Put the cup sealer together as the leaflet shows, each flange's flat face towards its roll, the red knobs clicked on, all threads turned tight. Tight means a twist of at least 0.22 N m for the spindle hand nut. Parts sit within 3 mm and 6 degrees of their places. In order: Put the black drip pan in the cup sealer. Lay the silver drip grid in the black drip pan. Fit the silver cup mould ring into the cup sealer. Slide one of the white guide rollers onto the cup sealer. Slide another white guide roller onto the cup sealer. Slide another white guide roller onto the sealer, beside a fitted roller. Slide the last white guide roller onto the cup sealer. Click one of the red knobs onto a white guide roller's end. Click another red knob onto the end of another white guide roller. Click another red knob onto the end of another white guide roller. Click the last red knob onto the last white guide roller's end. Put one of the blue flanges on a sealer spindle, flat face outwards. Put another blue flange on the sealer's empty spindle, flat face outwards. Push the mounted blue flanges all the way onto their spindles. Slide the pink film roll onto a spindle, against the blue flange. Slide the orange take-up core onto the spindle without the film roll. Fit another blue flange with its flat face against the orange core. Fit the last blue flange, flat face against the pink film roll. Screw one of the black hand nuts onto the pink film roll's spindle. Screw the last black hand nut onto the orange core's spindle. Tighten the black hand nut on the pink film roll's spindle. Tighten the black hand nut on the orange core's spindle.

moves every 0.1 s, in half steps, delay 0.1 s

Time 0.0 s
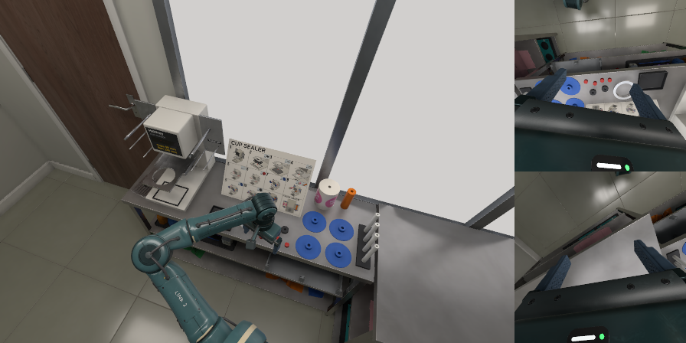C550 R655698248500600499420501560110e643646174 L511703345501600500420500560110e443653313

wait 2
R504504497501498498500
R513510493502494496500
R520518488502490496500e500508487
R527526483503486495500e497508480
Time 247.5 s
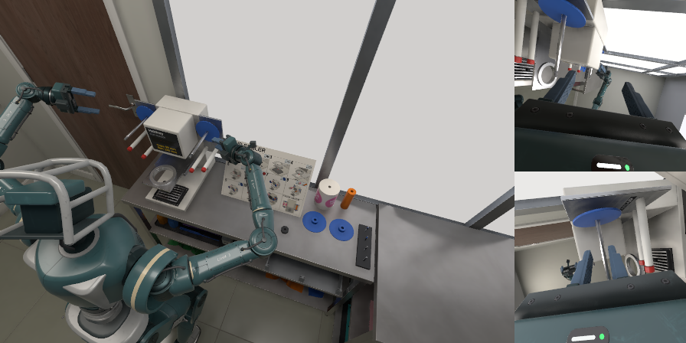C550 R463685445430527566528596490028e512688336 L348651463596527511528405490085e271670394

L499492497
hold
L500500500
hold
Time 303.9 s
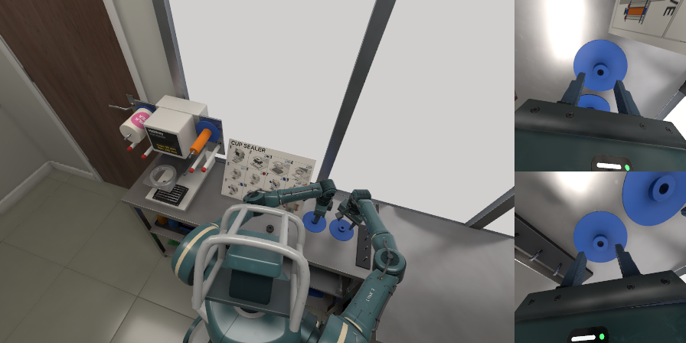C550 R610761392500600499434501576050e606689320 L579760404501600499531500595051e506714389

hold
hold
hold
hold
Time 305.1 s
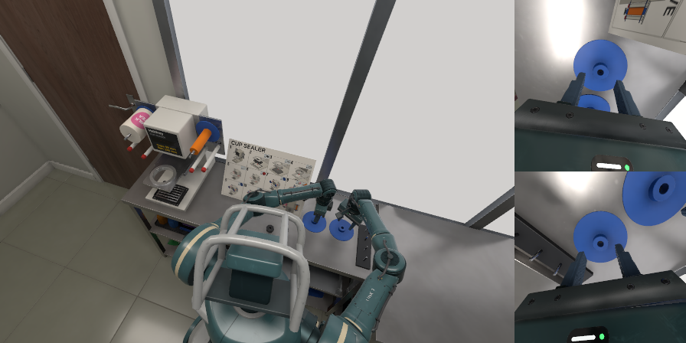C550 R610761392500600499434500575050e606689320 L579760404501600499531500595051e506714389

R500522500 L500522500
R499542502 L500542500
R499554502 L500552500
R498550499 L500548500
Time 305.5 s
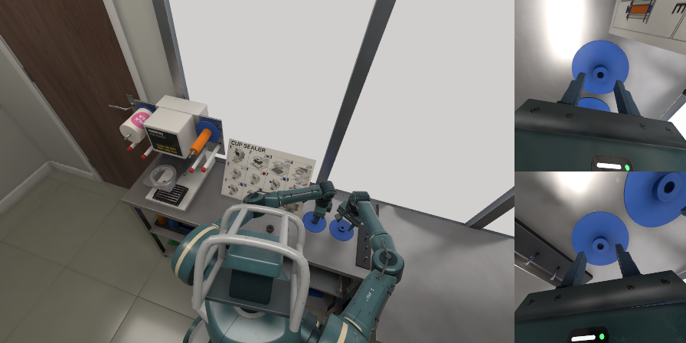C550 R610765393500600499434501575050e606692321 L579764404501600499531500595051e506715388

R500534500500498500500 L499534502
R500518500 L500520500
hold
R500500500 L500500500
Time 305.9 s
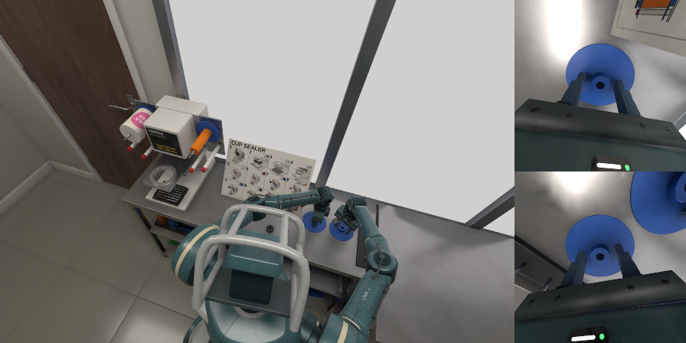C550 R610773392500600499434501575050e604697322 L579772404501600499531500595051e506719387

hold
hold
hold
hold
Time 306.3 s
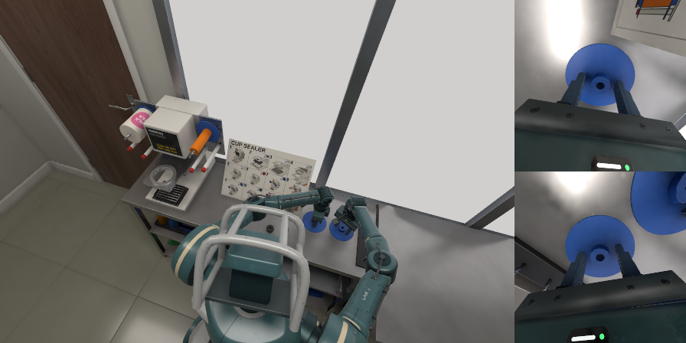C550 R610773392500600499434501575050e604697322 L579772404501600499531500595051e506719387

hold
hold
hold
hold
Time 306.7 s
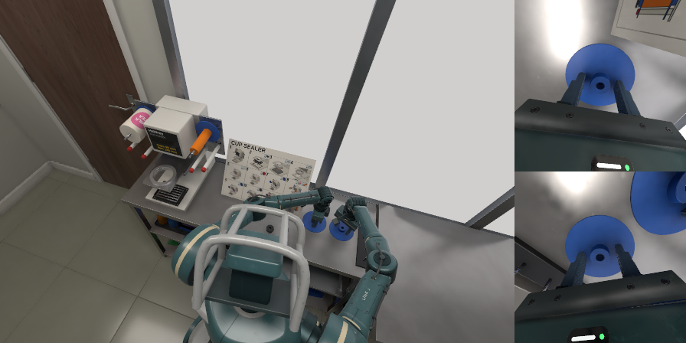C550 R610773392500600499434501575050e604697322 L579772404501600499531500595051e506719387

hold
hold
hold
hold
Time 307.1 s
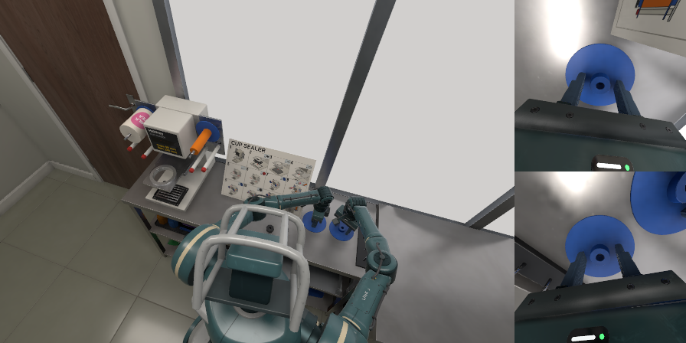C550 R610773392500600499434501575050e604697322 L579772404501600499531500595051e506719387

hold
hold
hold
hold
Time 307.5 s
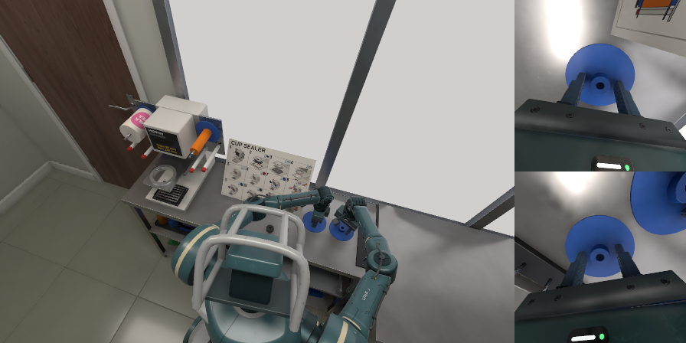C550 R610773392500600499434501575050e604697322 L579772404501600499531500595051e506719387

hold
hold
hold
hold
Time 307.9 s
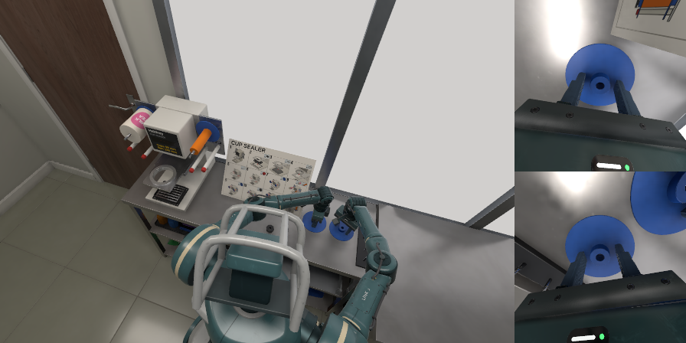C550 R610773392500600499434501575050e604697322 L579772404501600499531500595051e506719387

hold
hold
hold
hold
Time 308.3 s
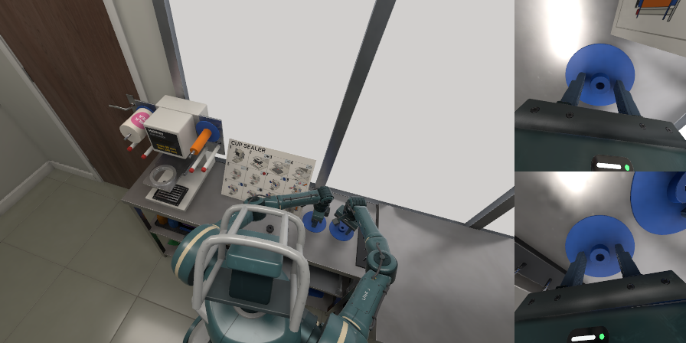C550 R610773392500600499434501575050e604697322 L579772404501600499531500595051e506719387

R500500500500500500460 L500500500500500500460
R500500500500500500460 L500500500500500500460
R500500500500500500460 L500500500500500500460
R500500500500500500465 L500500500500500500464
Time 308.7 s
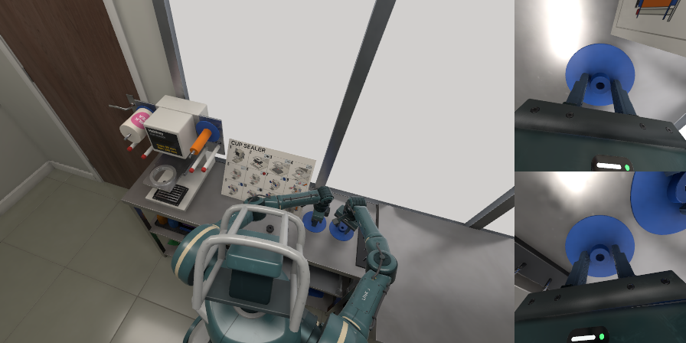C550 R610773392500600499434501575035e604697322 L579772404501600499531500595036e506719387

hold
hold
hold
hold
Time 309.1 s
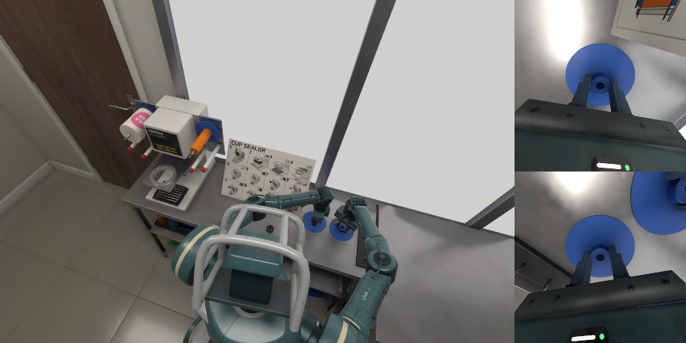C550 R610773392500600499434501575030e604697322 L579772404501600499531500595031e506719387

hold
hold
hold
hold
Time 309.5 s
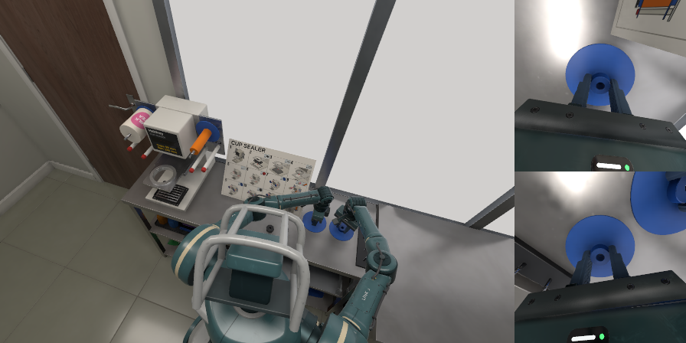C550 R610773392500600499434501575030e604697322 L579772404501600499531500595031e506719387

hold
hold
hold
hold
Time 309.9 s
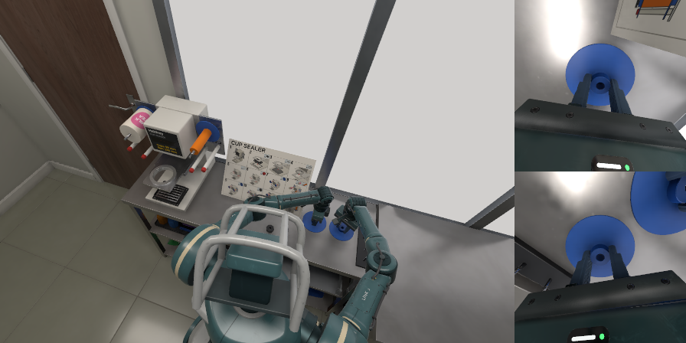C550 R610773392500600499434501575030e604697322 L579772404501600499531500595031e506719387

hold
hold
hold
hold
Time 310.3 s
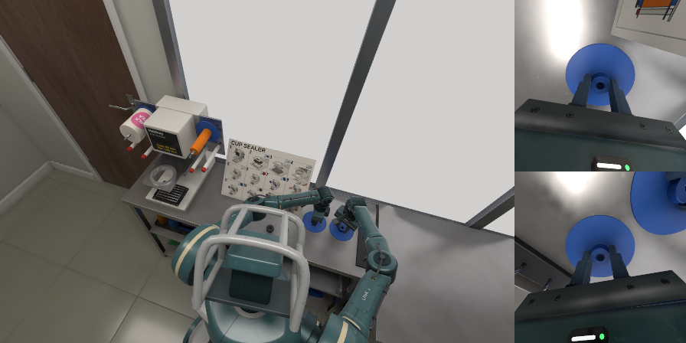C550 R610773392500600499434501575030e604697322 L579772404501600499531500595031e506719387

hold
hold
R500496500 L500496500
R500482500 L500482500
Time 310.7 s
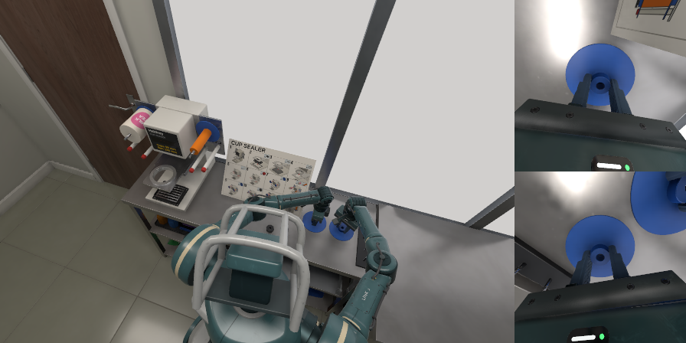C550 R610773392500600499434501575030e604697322 L579772404501600499531500595031e506719387

R500464500 L500464500
R496438498500498496500 L497442496505500498500
R496418495501494489500 L495428493510502494500
R491408491501488480500e513424484 L492426489520506488500
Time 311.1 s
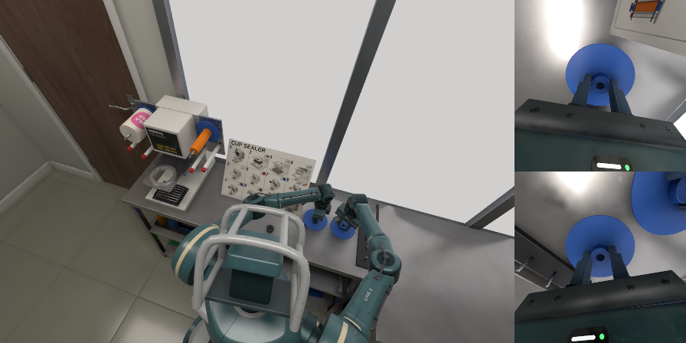C550 R610766392501600499433501575030e606692321 L579765404501600501531499595031e505717388

R484408487501484473500e508420481 L488434484527508483500
R483410484501482469500e502424483 L485442481530510482500
R485412485504480468500 L485442481529510479500
R484412487504480468500 L487440482531510480500e465490522
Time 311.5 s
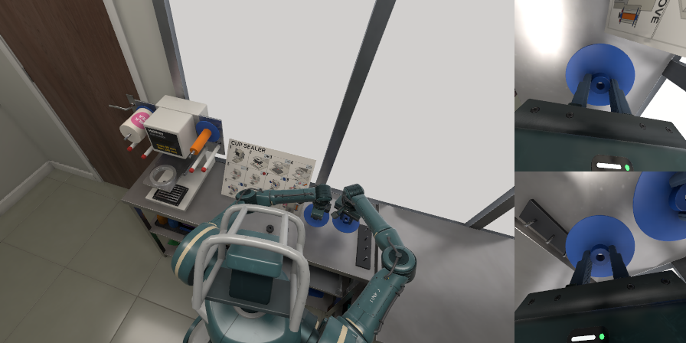C550 R607746390519598502427513567030e608676317 L577751401513597518535478591031e497716394

R482408488502480467500 L485438481531508480500e471484521
R480408487502480467500 L486438479531508480500
R482408488504480468500 L486438479531510480500
R482408488505480466500 L488442480530510482500
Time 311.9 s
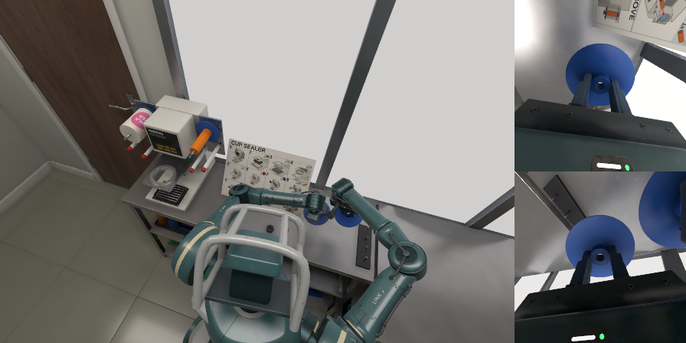C550 R604727387541591509423530556030e606661314 L573738397529588539535453581031e490713398

R482408488503482465500 L489448483525508484500
R482408488502482467500 L491456486521506486500
R481406490504480468500 L494468490516504491500
R481408490504480468500 L497482494510502494500
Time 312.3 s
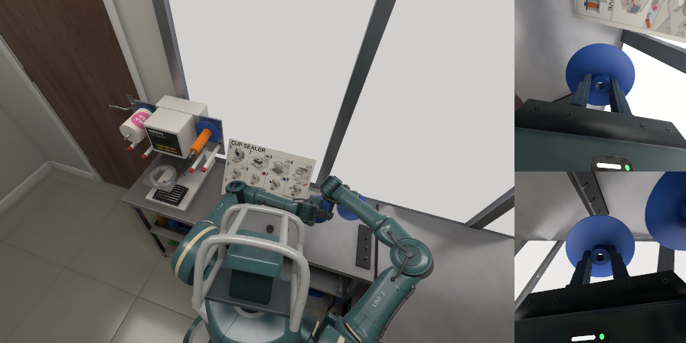C550 R600707385560577519425548546030e601649310 L571727393542574552533434568031e488710400

R482412488503482470500 L497490496
R482422491501484473500e472456476
R486438492502486479500e475464480
R489458494501492485500
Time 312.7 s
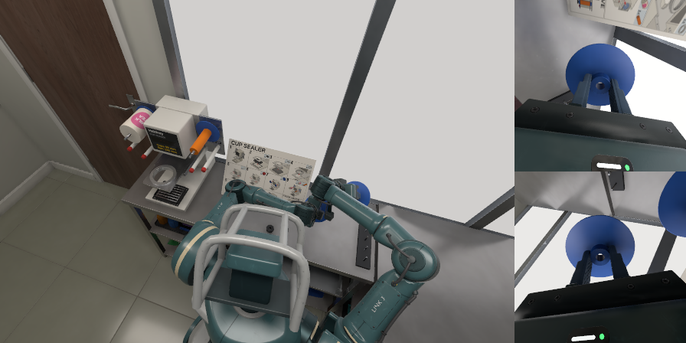C550 R596687383573561531432564536030e594637303 L570724392544571555532430564031e487710401

R495474497500496491500
R497490501500498496500
R500496500
hold
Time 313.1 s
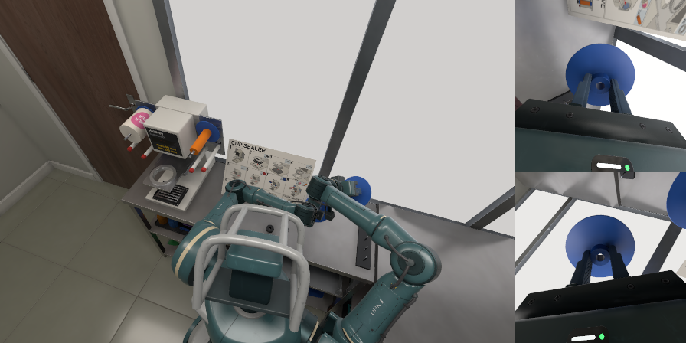C550 R594682382576556533435568534030e593635302 L570724392544571555532430564031e487710401

hold
hold
hold
hold
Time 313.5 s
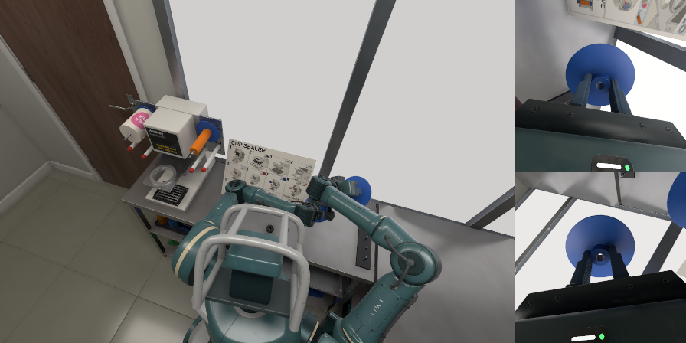C550 R594682382576556533435568534030e593635302 L570724392544571555532430564031e487710401

hold
hold
hold
hold
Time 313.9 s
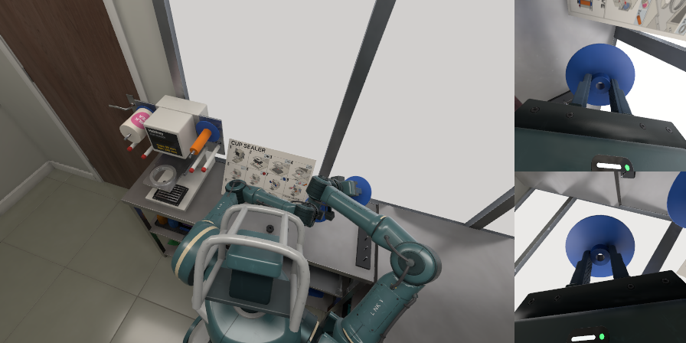C550 R595682382576556533435567535030e593635302 L570724392544571555532430564031e487710401

hold
hold
hold
B499502502
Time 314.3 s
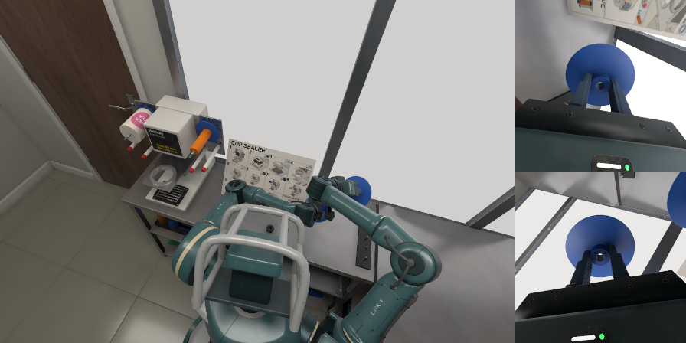C550 R595682382576556533435567535030e593635302 L570724392544571555532430564031e487710401

B497506505
L500500500501502498500 B494510508
B492514511
B490517514
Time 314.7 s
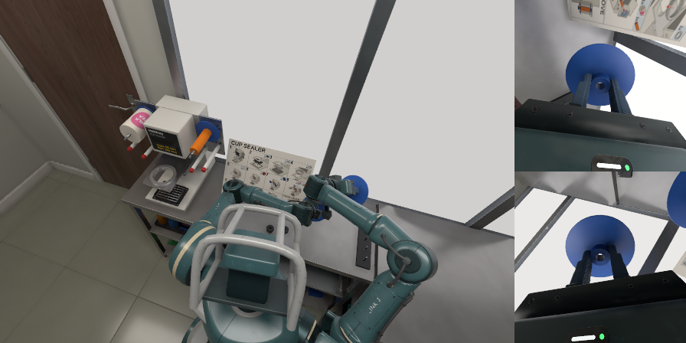C550 R591682384575556534434567534030e590635304 L567724393544571556531430564031e483710401

B489521516
B487524519
B485526521
B483529524
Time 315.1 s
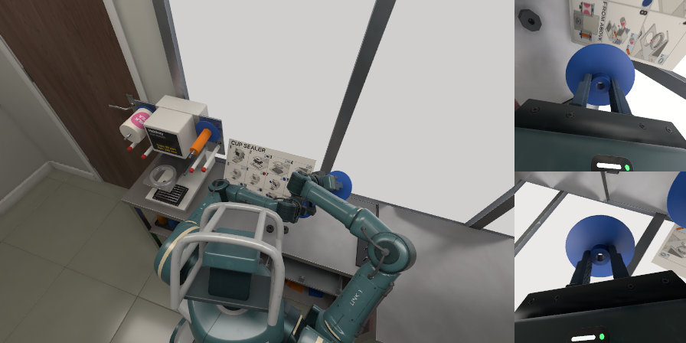C550 R577682389574556538433567531030e580635309 L552724397542570558528430566031e468710401

L498498499 B482531525
B481534528
B480535529
B479537530
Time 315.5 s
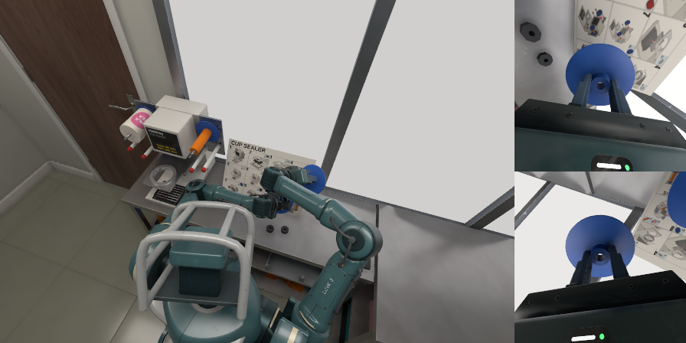C550 R554682396571556543431567525030e563635316 L529724402537570560523430567031e445710400

B478538531
R498500499 B478538531
B478538531
B478538531
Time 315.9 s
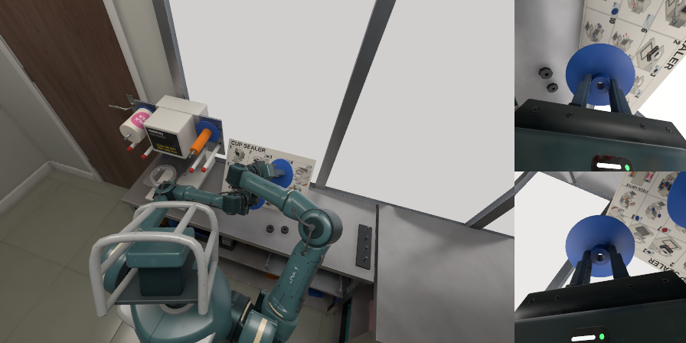C550 R525682402566556549429568519030e541635324 L499724406532570564517430569031e416710396

B478538532
B478539532
B478538531
B479536529
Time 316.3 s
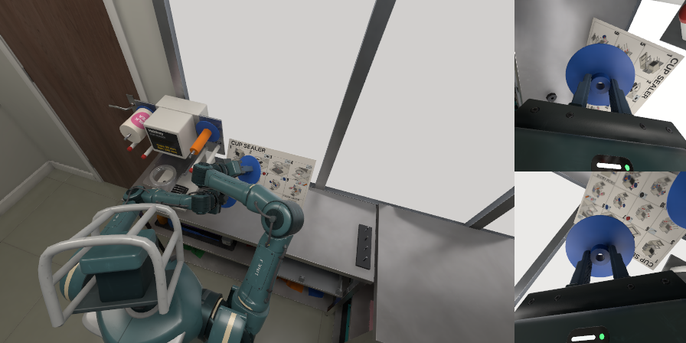C550 R491682406561556556427568511030e513635330 L466724407525570567509430571031e380710387

B481534527
B482533526
B483530525
B484527523
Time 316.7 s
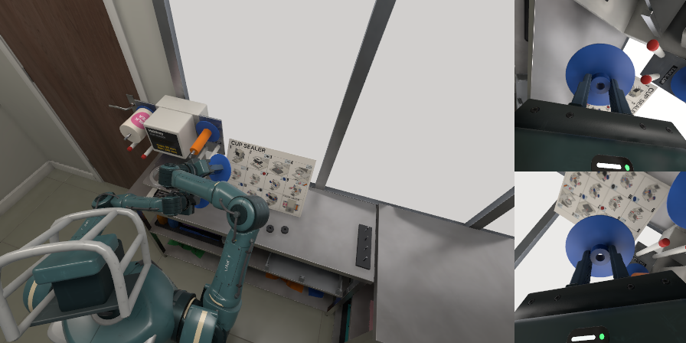C550 R468682406557556560426567506030e498635332 L442724406520570568504430571031e362710381

B485525520
B488522517
B490519515
B492515513
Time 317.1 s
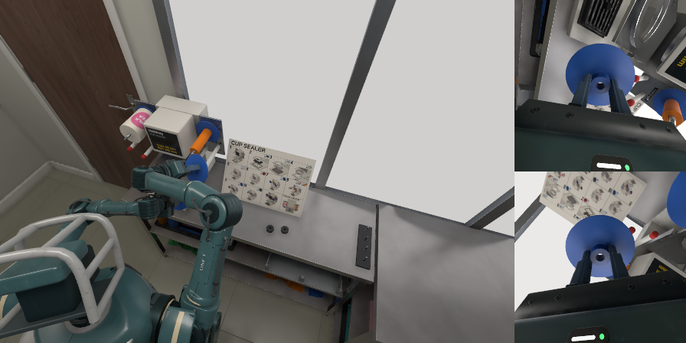C550 R448682405553556564426568502030e483635333 L423724403516570569500430571031e344710374

B493511510
B495508507
B497505503
hold
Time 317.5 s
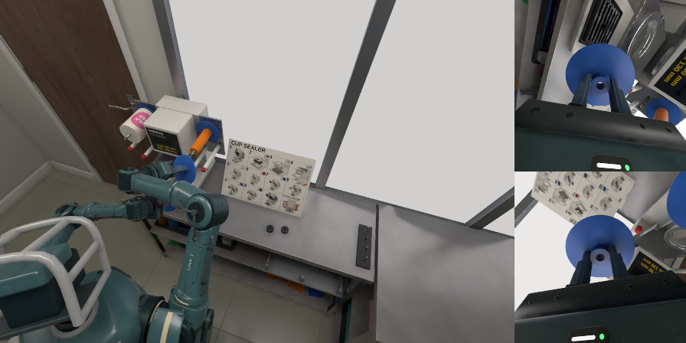C550 R439682404551556565426568499030e475635333 L413724401513570570498430571031e335710369

hold
hold
hold
hold
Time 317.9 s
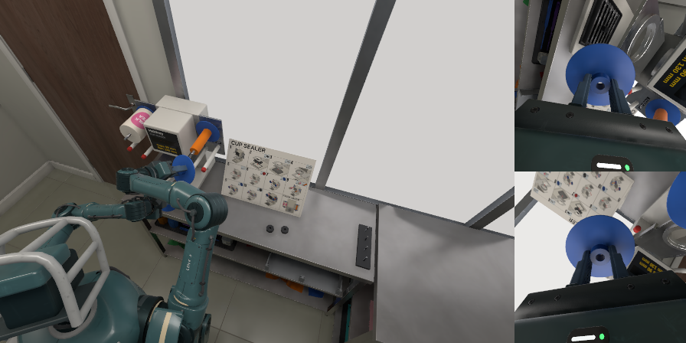C550 R438682404551556565426567499030e475635333 L413724401513570570498430571031e335710369

hold
hold
hold
hold
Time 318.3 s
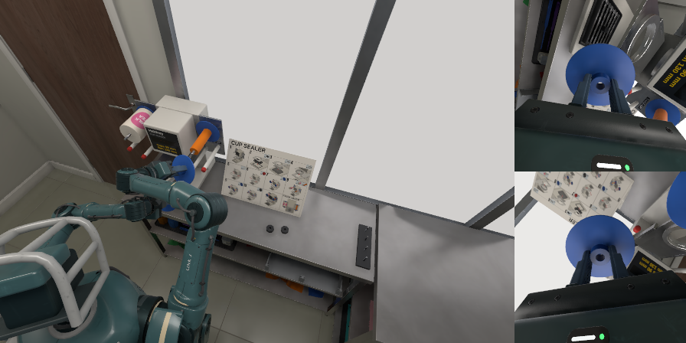C550 R438682404551556565426567499030e475635333 L413724401513570570498430571031e335710369

hold
hold
hold
hold
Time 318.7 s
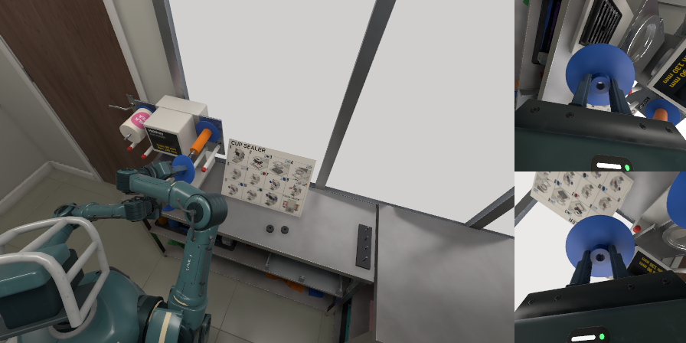C550 R438682404551556565426567499030e475635333 L413724401513570570498430571031e335710369

hold
hold
hold
hold
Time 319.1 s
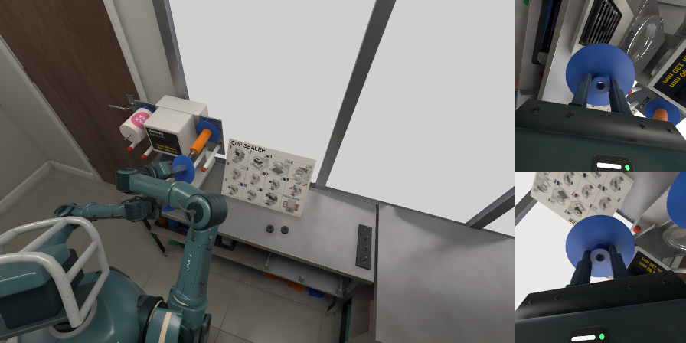C550 R438682404551556565426567499030e475635333 L413724401513570570498430571031e335710369

hold
hold
hold
hold
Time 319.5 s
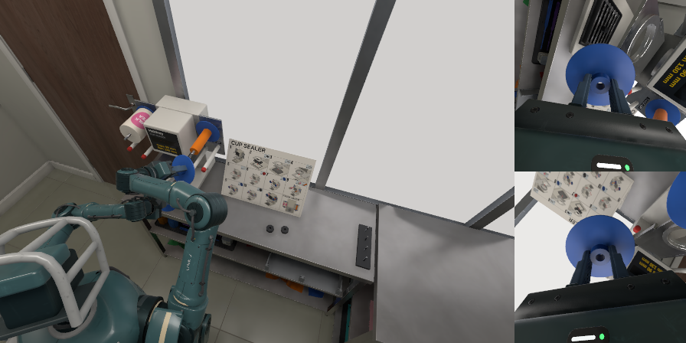C550 R438682404551556565426567499030e475635333 L413724401513570570498430571031e335710369

hold
hold
hold
hold
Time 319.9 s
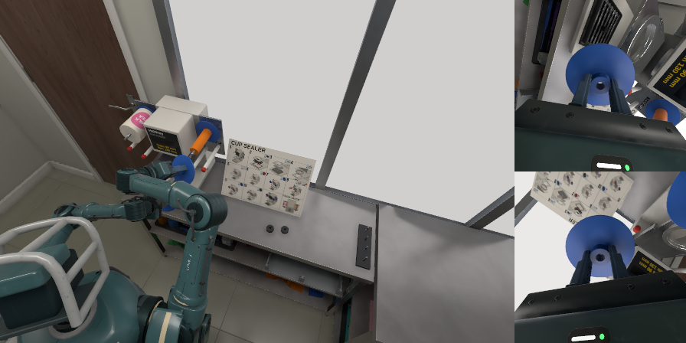C550 R438682404551556565426567499030e475635333 L413724401513570570498430571031e335710369

hold
hold
hold
hold
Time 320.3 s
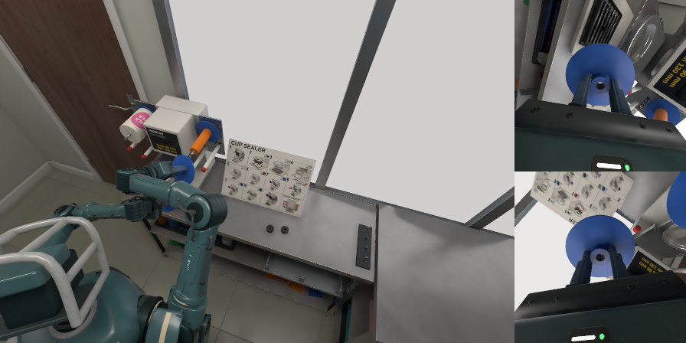C550 R438682404551556565426567499030e475635333 L413724401513570570498430571031e335710369

R501496503501498498500 L494496506503500499500
R501492507503496495500 L485490515507502499500
R500486513507492490500 L471480528513504500500
R499480518510490485500 L458472541519504499500
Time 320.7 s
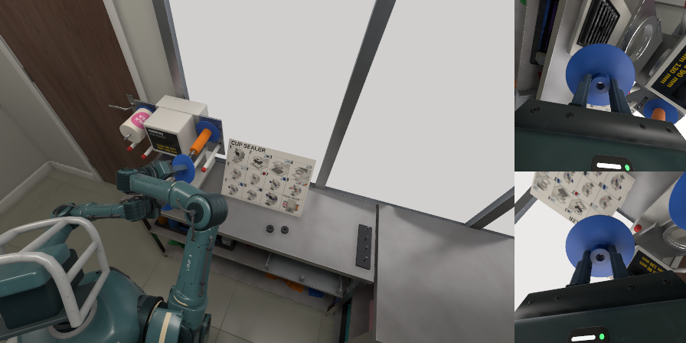C550 R438682405551555567427569499030e475635333 L411723403514569571498428570031e333710369

R500474525515486481500 L444462554524506497500
R500470530518482475500 L433454566530506498500
R500478534519480474500 L428450570535508498500
R500490534519478474500 L425450571535508498500
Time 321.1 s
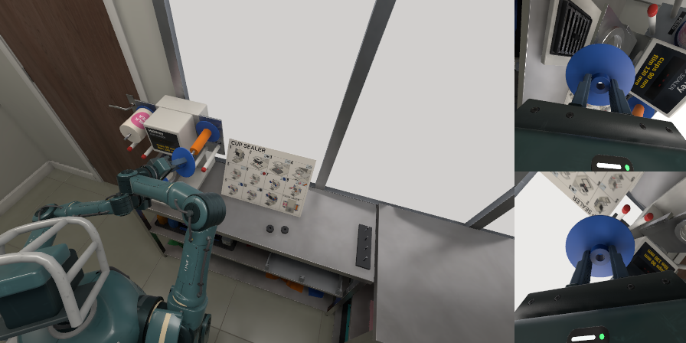C550 R439676410550541577437578499030e474634332 L400715414517555581500417556031e319707366

R500510534520478472500 L423448572536508497500
R498528533520480472500 L425448571536508497500
R496546532519480474500 L425448571535508498500
R497554530518480475500 L425448571535508498500
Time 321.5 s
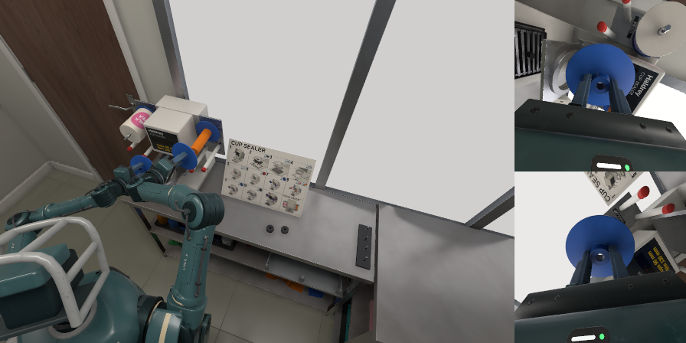C550 R438678417543520588454589503030e472635333 L384705429523532592501406533031e302706357

R497552526516482479500 L428448566533508497500
R499542520511486483500 L435454558529508497500
R498528512508492489500 L448464547524506497500
R498516508506496492500 L463474535519504499500
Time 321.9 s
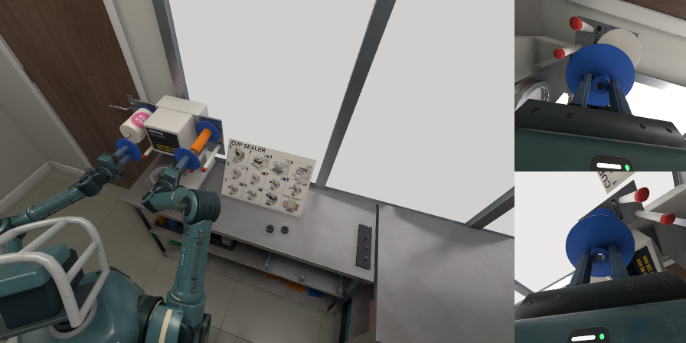C550 R438688423533503594468594508030e470640339 L369694443529510595500400510031e292705350

R500508504502498496500 L478484520512502499500
L488490509
L496496503503500499500
hold
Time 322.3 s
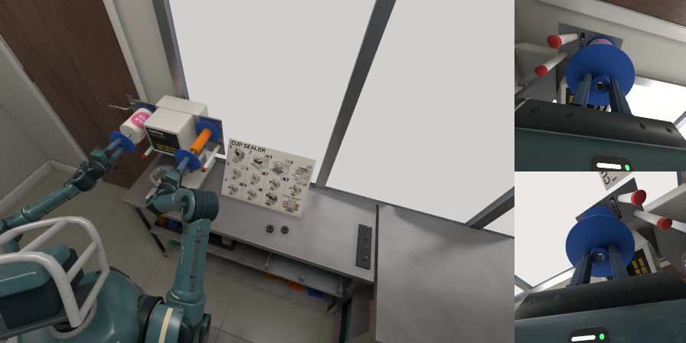C550 R438691424531500595471595510030e469642341 L363690448531500595500400500031e291706348

hold
hold
hold
hold
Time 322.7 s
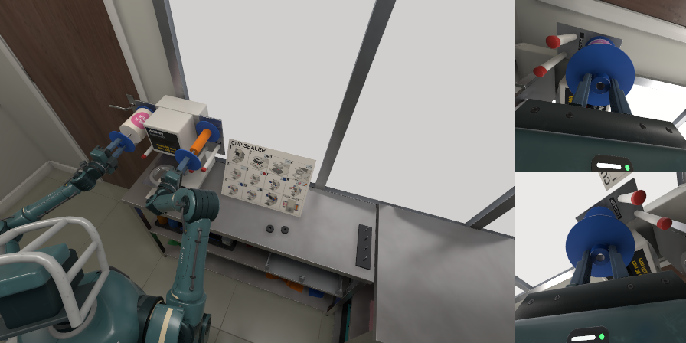C550 R438691424531500595471595509030e469642341 L363690448531500595500400500031e291706348

hold
hold
hold
hold
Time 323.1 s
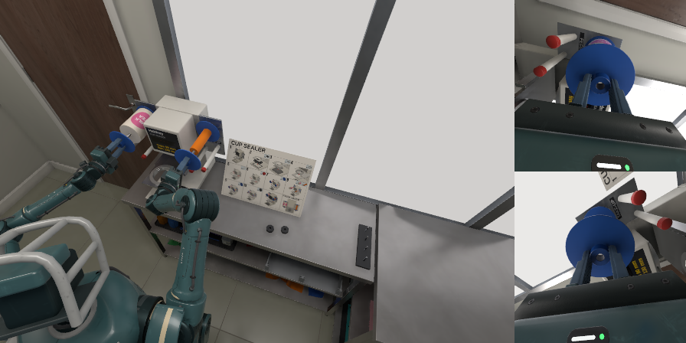C550 R438691424531500595471595509030e469642341 L363690448531500595500400500031e291706348

hold
hold
hold
hold
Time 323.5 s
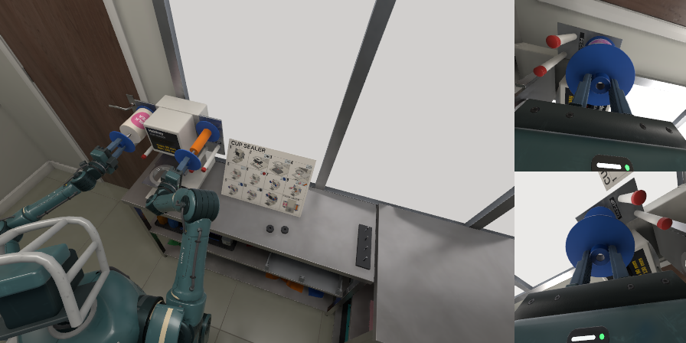C550 R438691424531500595471595510030e469642341 L363690448531500595500400500031e291706348

hold
hold
hold
hold
